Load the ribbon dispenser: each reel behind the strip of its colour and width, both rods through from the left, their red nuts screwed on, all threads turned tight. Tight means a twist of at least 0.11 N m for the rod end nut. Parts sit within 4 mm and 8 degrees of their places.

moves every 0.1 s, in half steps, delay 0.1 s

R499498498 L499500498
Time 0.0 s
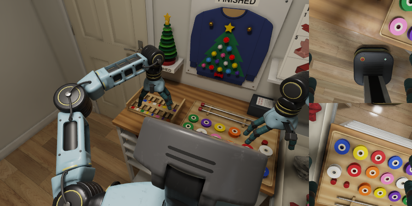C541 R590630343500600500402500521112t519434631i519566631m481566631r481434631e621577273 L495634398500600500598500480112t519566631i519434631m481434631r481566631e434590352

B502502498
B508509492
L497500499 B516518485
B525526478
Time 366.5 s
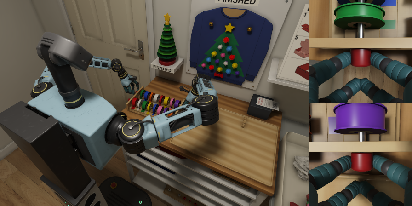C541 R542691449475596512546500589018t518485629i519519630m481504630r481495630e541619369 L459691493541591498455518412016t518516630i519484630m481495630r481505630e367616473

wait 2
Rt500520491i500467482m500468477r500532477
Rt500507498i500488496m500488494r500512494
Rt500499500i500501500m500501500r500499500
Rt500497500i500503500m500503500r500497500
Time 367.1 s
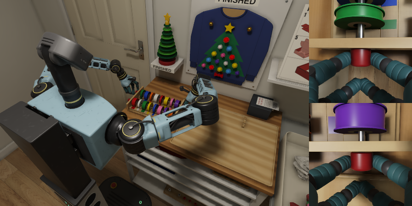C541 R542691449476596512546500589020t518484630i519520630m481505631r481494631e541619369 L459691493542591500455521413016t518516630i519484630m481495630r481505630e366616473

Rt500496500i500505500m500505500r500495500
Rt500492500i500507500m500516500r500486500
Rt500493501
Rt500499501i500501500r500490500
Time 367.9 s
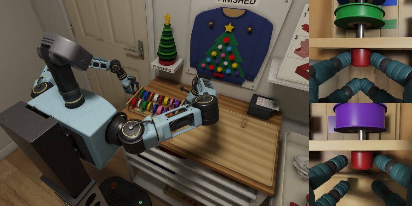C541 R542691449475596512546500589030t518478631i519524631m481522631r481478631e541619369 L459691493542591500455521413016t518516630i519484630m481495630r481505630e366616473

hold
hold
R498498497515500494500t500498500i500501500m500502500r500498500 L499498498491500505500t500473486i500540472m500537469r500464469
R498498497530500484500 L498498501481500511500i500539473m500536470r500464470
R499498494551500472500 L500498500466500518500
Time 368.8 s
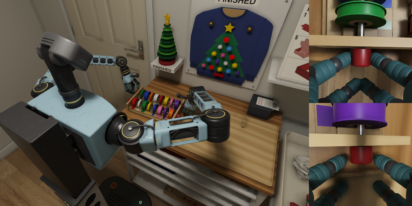C541 R544691449501582557539447575029t518477631i519523631m481523631r481477631e545620345 L459691493526592470455484412017t518516630i519484630m481495630r481505630e379621474

R484498496557496475500t500505500i500494500r500505500 L501498497464500517500i500538475m500535472r500465472
R486498497536496486500t500499500i500499500m500494500r500506500 L499498498477500509500
R492498498515498494500t500502500i500497499m500499500r500502500 L499498498492500502500
R497498499495500503500t500514495i500482493m500484493r500517493 L499500498509500495500
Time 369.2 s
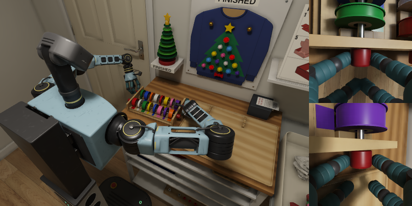C541 R542691449508566575531427561024t518480631i519520632m481517631r481484631e545624338 L459691492519587455457466416017t518516630i519484630m481495630r481505630e387625473

R500498500478500511500t500524490i500468484m500472485r500529484 L496500498525500487500
R503496501460500519500t500519492i500472487m500477489r500522488e504478526 L495498496543500479500e427460506
R504494502446500527500t500514495i500478491m500491496r500508496e499456573 L493498497558500472500
R503494501436500533500t500515493i500476489m500489494r500510494 L492498495568500466500
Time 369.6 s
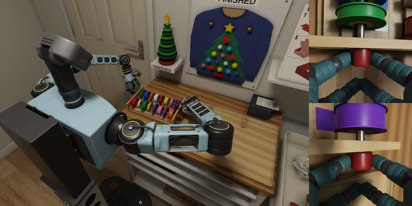C541 R542691449501578562538442572019t519484631i519519631m481507627r481496627e545621343 L459691493528592474455489412017t518516630i519484630m481495630r481505630e378620474

R504494502433500535500t500517493i500473488m500487493r500513493 L492498495571500462500
R502494503430500535500t500519491i500470485m500484491r500515491 L494498494571502462500
R502496503431498537500t499521490i500467483m500482489r500518489 L493500492571502462500e426496489
R502496503431500537500t499523489i500465481m500479487r500521487 L493502492570502461500e431526490
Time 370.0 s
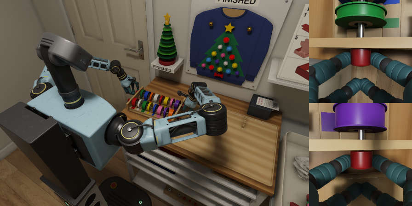C541 R542691449484595527545483587019t519484631i519519631m481506627r481496627e543617361 L459691493546588513457535417017t519516630i519484630m481495630r481505630e364614473

R502498503433500536500 L495502491568502462500
R500496504443500529500r500520487 L495500491558502465500t500476488i499539474
R498496504456500524500t500518492i500473487m500484491r500515490 L497498495548502471500
R496496500473500514500t500507497i500491497m500494497r500505497 L498496497t500478490i499541473
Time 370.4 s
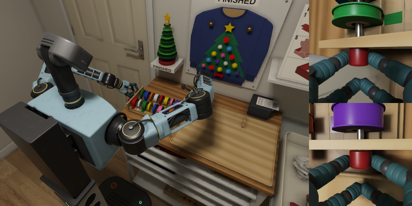C541 R542691449468595498545518587019t518482631i519518630m481506627r481496627e537620378 L459692493561570537465566433017t519514629i519481631m481495630r481505630e357620471

R496496498491500505500t500500499i500503501m500501500r500499500 L499494498512500493500
R496498493512500493500t500499499i500505501m500503500r500497500 L501496497488500507500
R497498490534500482500t500497499i500507501m500505500r500496500 L501496497465500519500i499542471
R498498489552500474500t500494500i500508500m500511502r500487502 L501496502446500527500
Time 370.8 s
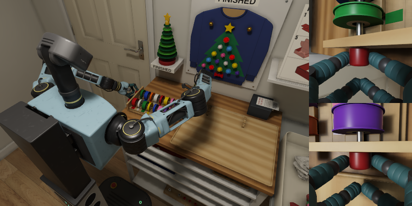C541 R542691450467594495545521587025t518480631i519521631m481509627r481493627e534622383 L459691493562568540466569436017t519515629i519482631m481495630r481505630e354624471

R497498490563500469500t500496500i500505500m500512503r500486503e551466371 L500494504436498533500e550456510
R495498491568500466500i500501500m500511503r500488503 L501494506428498536500e554496512
R493498492577500461500i500498500m500507502r500492502 L502496503417500540500
R491500493587500455500m500504501e522524361 L502498503404500546500t499476488i500539473
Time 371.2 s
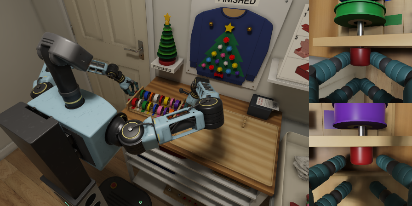C541 R543691449485595529546481587034t518476631i519526631m481520630r481480630e543616363 L459691493546588512457534416017t519516630i519483631m481495630r481505630e361616472

R488500496588498457500t500511500i500489500m500497501r500503501e512544376 L503498501404500546500
R485496498579496464500i500489500 L504498500414500540500
R483494499557494475500t500504500i500495500m500496500 L503498498438500525500
Ri500501500m500495500r500505500 L500498496466500513500i500538475
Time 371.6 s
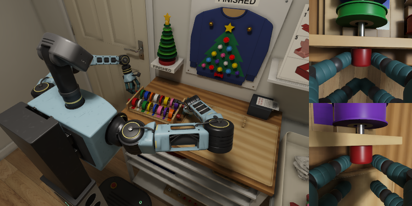C541 R543691449507569572533431564022t518482631i519520632m481519631r481481631e545623339 L459691493521589460456473415017t518517630i519484630m481495630r481505630e385625474

R492496498510498497500m500495500r500505500 L497498495492498502500
R496498498490500506500t500507498i500490497m500493498r500507498 L497498495513498495500
R502498499470500516500t500517493i500474489m500480490r500521490e502476534 L495500496533498485500
R503496501452500524500t500518493i500472488m500479489r500521489 L493498497550500475500t501474487i499538475
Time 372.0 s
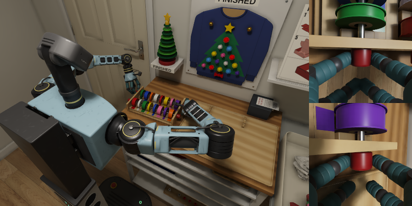C541 R542691449506568573533430563021t518482631i519519631m481513630r481487630e545624338 L459691493521589460456472415017t518517630i519484630m481495630r481505630e386625473

R501494502440500529500t500519491i500471485m500481489r500519489 L492498495562500468500
R501494502433500533500t500522490i500468484m500482490r500517490 L494498494569500463500
R499494503431498537500t500525488i500466481m500479487r500520487 L494498494572500461500t499476489i499540473e412466489
R498490504432498538500t500527486i500465479m500477484r500523484 L493498492572500461500
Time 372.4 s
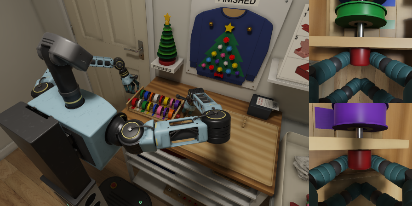C541 R543692449494589546543461582013t518484630i519514630m481505626r481495627e545619349 L459692493537593493455512412017t519516629i519483631m481495630r481505630e370620474

R494486506432498538500t500519489i500472482 L493500492571502462500
R492490507433500536500t500513494i500480488m500479488r500521487 L496500489570504461500
R491490508438500532500t501510496i500484492m500483491r500517491 L499500487563504465500
R490492506449500528500t501495503i500505504m500504503r500497503 L500498488553502468500
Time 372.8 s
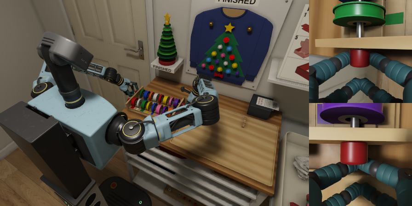C541 R543692449474596508546505589000t518493627i519503626m481505627r481495627e541618369 L459692494556578530462556426017t518516630i519483631m481495630r481505630e359617472

R489492504466500521500t501501500i500496499m500495499r500505499 L501496490538502477500
R487492501481500511500t501504499i500494497m500492497r500508497 L502496492522502487500
R487494501t501494503i500509503m500507503r500493503
R488494500t501492503
